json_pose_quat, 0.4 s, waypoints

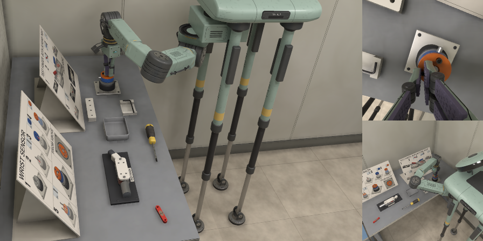R 564 -73 99, 0 0 -100, 31 -95 0, 4. Base. Camera 815 1570 1075, -28 -76 -59, -96 27 11
{"arm": {"position": [0.564, -0.073, 0.099], "rotation": [0.002, -0.988, -0.157, 0.001], "gripper": 0.004}, "base": [0.000, 0.000, 0.000]}

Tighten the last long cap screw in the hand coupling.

{"arm": {"position": [0.566, -0.074, 0.099], "rotation": [0.003, -0.952, 0.307, 0.000], "gripper": 0.000}}
